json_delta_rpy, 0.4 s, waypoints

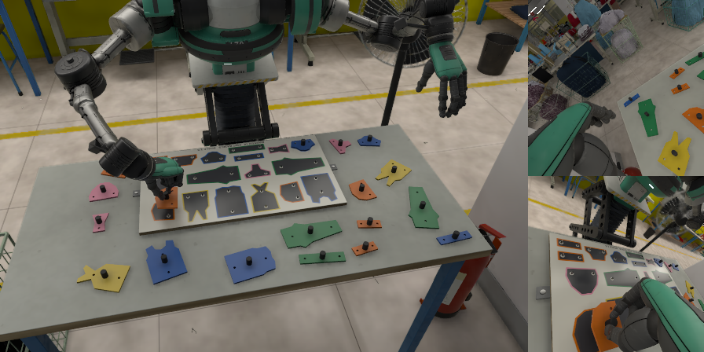R 500 -241 60, 1 1 -100, -74 67 0, 2, tips 15 34 124, 16 57 126, 7 45 63, -10 42 56, -22 41 51. L 465 447 226, -1 -1 -100, -100 -8 1, 96, tips 15 12 123, 21 -106 124, 4 -106 125, -12 -107 122, -28 -104 102. Base. Camera 1261 -135 783, -72 14 -68, 19 98 0

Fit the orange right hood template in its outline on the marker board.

{"right": {"position": {"x": 2.3, "y": -15.9, "z": -22.7}, "rotation": {"roll": -0.5, "pitch": 0.1, "yaw": 2.0}, "grip": 0.00, "thumb": {"thumb_x": 0.6, "thumb_y": 10.9, "thumb_z": -3.1}, "index": {"index_x": 1.7, "index_y": -11.1, "index_z": -3.8}, "middle": {"middle_x": 0.0, "middle_y": 0.0, "middle_z": -0.2}, "ring": {"ring_x": -0.2, "ring_y": 0.2, "ring_z": -0.3}, "little": {"little_x": 0.6, "little_y": -0.8, "little_z": 0.2}}, "left": {"position": {"x": 0.2, "y": 0.3, "z": 0.4}}, "base": {"forward": 0.2, "left": -0.1, "turn_left": 0.0}}
